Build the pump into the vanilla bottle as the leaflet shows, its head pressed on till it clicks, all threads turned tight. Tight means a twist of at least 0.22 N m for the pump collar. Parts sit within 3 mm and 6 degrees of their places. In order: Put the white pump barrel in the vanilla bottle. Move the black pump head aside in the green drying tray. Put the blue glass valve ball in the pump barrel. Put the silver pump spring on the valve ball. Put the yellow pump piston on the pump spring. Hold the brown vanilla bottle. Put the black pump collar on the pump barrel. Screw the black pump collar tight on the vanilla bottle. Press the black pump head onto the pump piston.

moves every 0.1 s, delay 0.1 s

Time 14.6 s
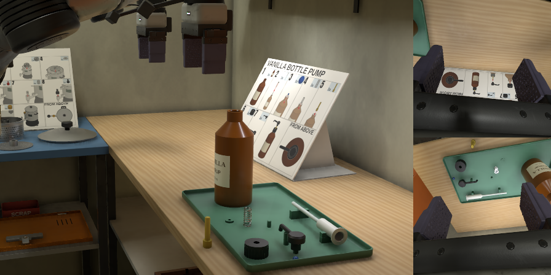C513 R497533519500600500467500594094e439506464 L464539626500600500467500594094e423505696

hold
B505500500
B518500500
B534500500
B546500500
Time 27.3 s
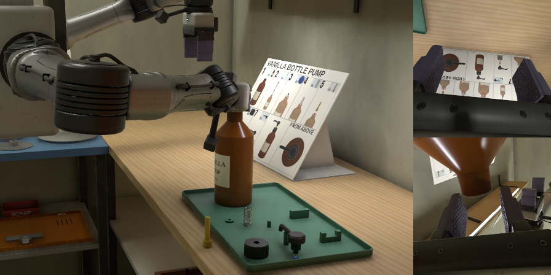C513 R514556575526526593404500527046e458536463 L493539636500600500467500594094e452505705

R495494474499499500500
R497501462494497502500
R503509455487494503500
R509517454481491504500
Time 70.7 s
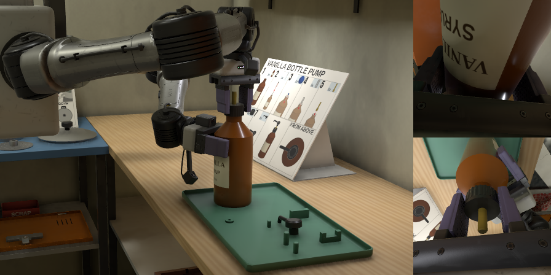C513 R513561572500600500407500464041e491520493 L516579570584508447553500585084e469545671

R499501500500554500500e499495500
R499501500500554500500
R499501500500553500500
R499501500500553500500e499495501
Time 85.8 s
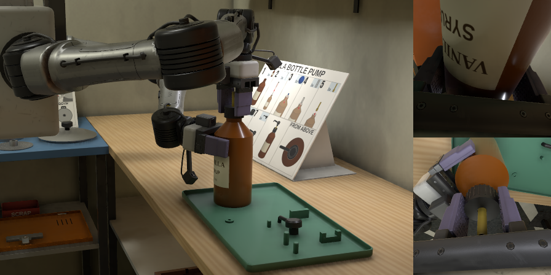C513 R513562572500600500556500417041e492524494 L516579570584509447553500585084e469545671

R500500500500556500500
R500500500500556500500
R500500500500556500500
R500500500500556500500e499495500
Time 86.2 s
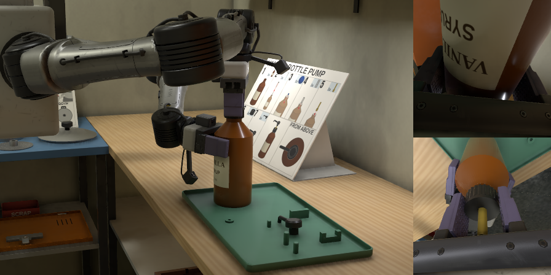C513 R513562572500600500487500401041e491522493 L516579570584509447553500585084e469545671

R500500500500555500500
R500500500500555500500
R500500500500556500500
R500500500500556500500e499495500
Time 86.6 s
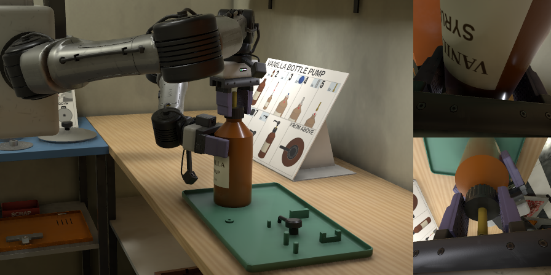C513 R513562572500600500419500441041e491521493 L516579570584509447553500585084e469545671

R500500500500556500500
R500500500500556500500
R500500500499555500500e500495502
R500500500499555500500
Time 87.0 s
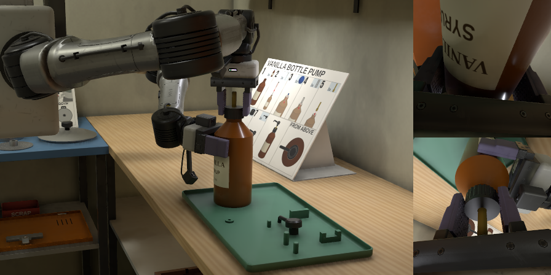C513 R513562572500600500405500530041e491520493 L516579570584509447553500585084e469545671

R499500500500555500500
R499500500500555500500e499495500
R500500500500556500500
R500500500500556500500
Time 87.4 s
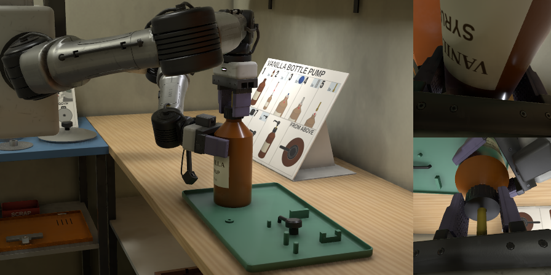C513 R513562572500600500456500590041e490518493 L516579570584508447553500585084e469545671

R500500500500555500500
R499500500500555500500e499494502
R500500500500556500500
R500500500500556500500
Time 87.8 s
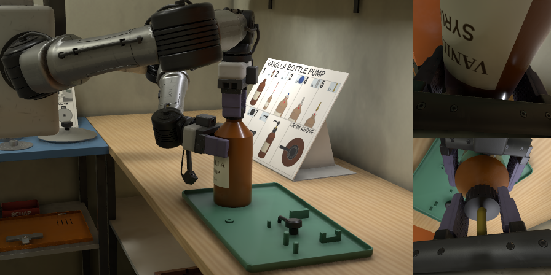C513 R513563572500600500526500597041e490516493 L516579570584508447553500585084e469545671

R499500500500556500500e499495501
R499500500500555500500
R500500500500551500500
R500500500500533500500
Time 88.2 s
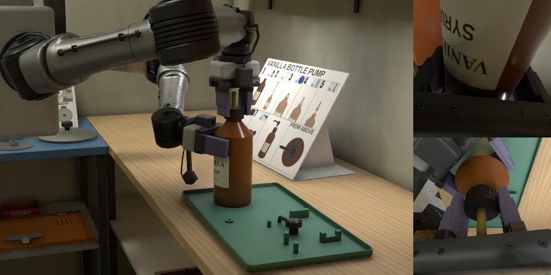C513 R513563572500600500592500538041e490514493 L516579570584508447553500585084e469545671

R500500500500513500500
hold
hold
R500500500500500500511
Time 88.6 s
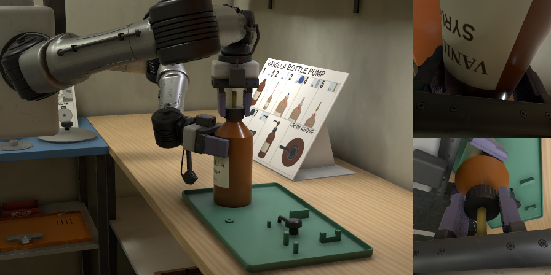C513 R513563572500600500600500509041e490514494 L516579570584509447553500585084e469545671

hold
hold
hold
hold
hold
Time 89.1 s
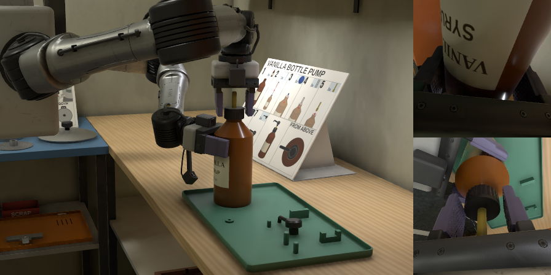C513 R513563572500600500600500509052e490514494 L516579570584509447553500585084e469545671

R500500500500496500500
R500500500500479500500e500498501
R500500500500462500500
R500500500500453500500
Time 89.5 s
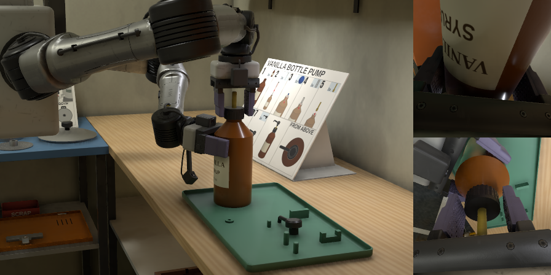C513 R513563572500600500596500529052e489514494 L516579570584509447553500585084e469545671

R500500500500451500500
R500500500499451500500e501502501
R500500500500451500500
R500500500500450500500
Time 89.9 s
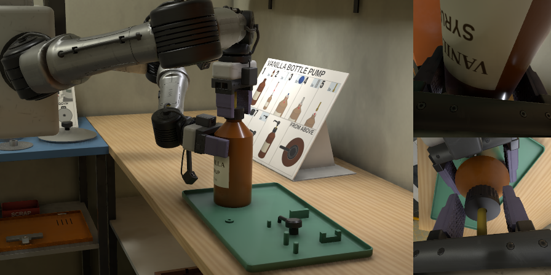C513 R513563572500600500553500585052e490516494 L516579570584509447553500585084e469545671

R500500500500451500500
R500500500500451500500e501502501
R500500500500451500500
R500500500500451500500
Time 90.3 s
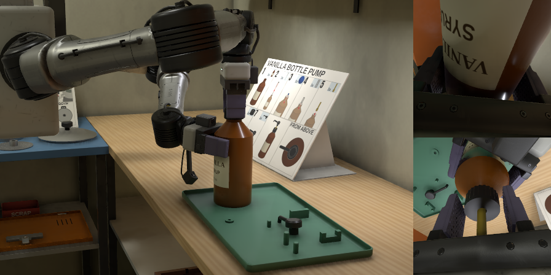C513 R513563572500600500483500599052e490517493 L516579570584509447553500585084e469545671

R500500500499451500500e501502501
R500500500499451500500
R500499500500454500500
R500500500500471500500
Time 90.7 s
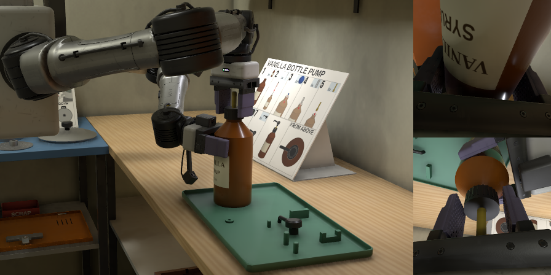C513 R513563572500600499428501569052e491519493 L516579570584509447553500585084e469545671

R500500500500489500500
hold
hold
R500500500500500500460
R500500500500500500460
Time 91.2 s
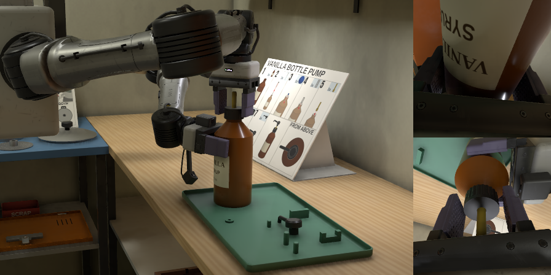C513 R513563572500600500412500548052e491520493 L516579570584509447553500585084e469545671

R500500500500500500460
R500500500500500500460
R500500500500500500490
R500500500500500500490
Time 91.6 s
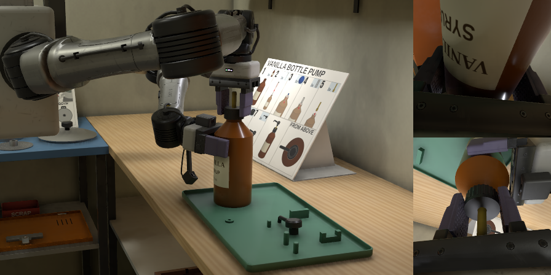C513 R513563572500600500412500548041e491520493 L516579570584509447553500585084e469545671

R500500500500504500490
R500501500500520500500e499495500
R500501500500538500500
R500501500500548500500
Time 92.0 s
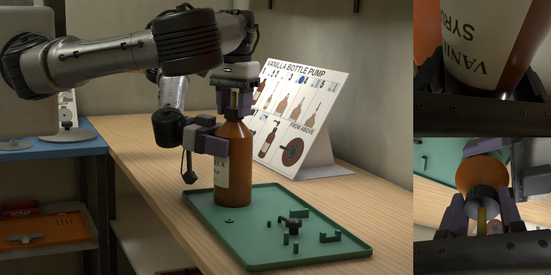C513 R513563572500600500423500564041e491519493 L516579570584509447553500585084e469545671

R500501500500549500500
R500501500500549500500
R500501500500549500500e499495500
R500501500500549500500
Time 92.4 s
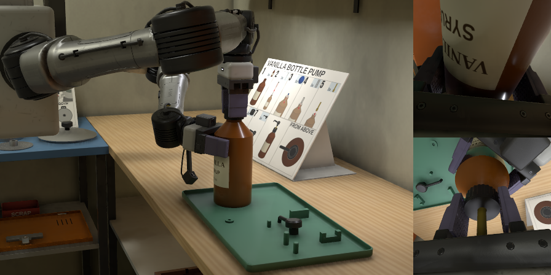C513 R513563572500600500485500599041e490518493 L516579570584509447553500585084e469545671

R500501500500550500500
R500501500500550500500
R500501500500548500500e499495501
R500501500500540500500
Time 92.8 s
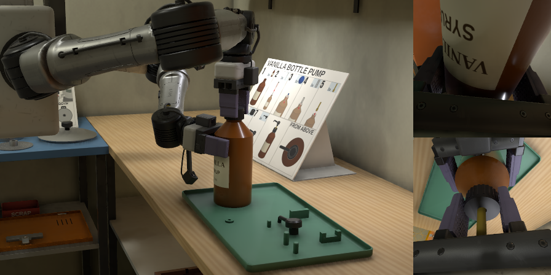C513 R513563572500600500555500584041e490517494 L516579570584509447553500585084e469545671

R500501500500532500500
R500501500500524500500
R500501500500517500500
R500501500500510500500
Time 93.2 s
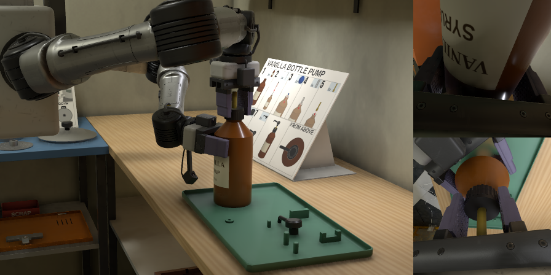C513 R513563572500600500584500554041e490515494 L516579570584509446554500584084e469545671

hold
hold
R500500500500501500510
hold
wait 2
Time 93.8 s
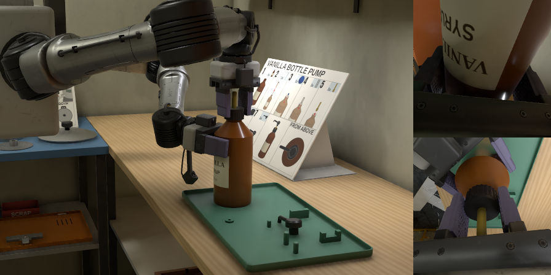C513 R513563572500600500587500549041e490515494 L516579570584509446554500584084e469545671

hold
hold
R500498500
R500485499
R501471497
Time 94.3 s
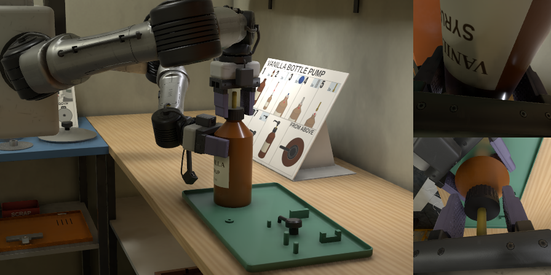C513 R513563572500600500587500549051e490515494 L516579570584509447553500585084e469545671

R508463488e492487495
R515463476499501499500e488488490
R521475463498503499500e485497483
R524491456498504499500e485506480
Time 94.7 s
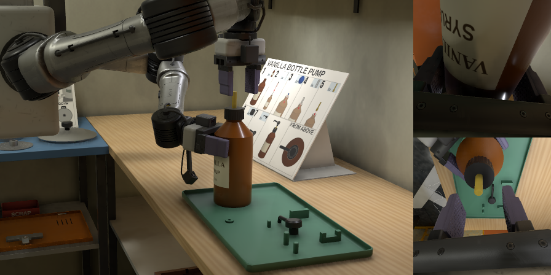C513 R516549567500600499588500548051e487511491 L516579570584509447553500585084e469545671

R525509456497504499500
R523524459497504499500
R520536464497504499500
R518543468497504498500
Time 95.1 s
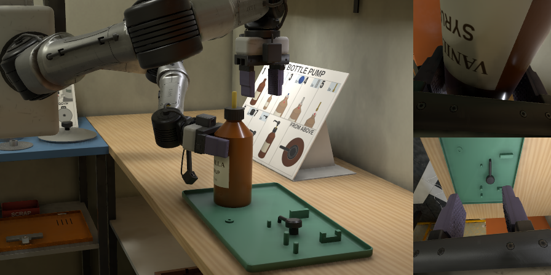C513 R527551549501600496590500543051e481515483 L516579570584509447553500585084e469545671

R515546473497504498500
R514548476498504499500
R512550479498504499500e497513495
R511551480498503498500
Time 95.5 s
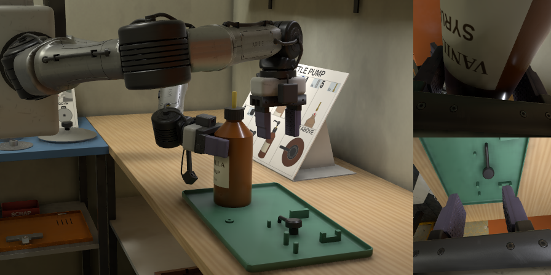C513 R534570537503600493593500537051e479524479 L516579570584509447553500585084e469545671

R510548482498503498500
R509545483498504499500
R507534488498503499500
R505523492
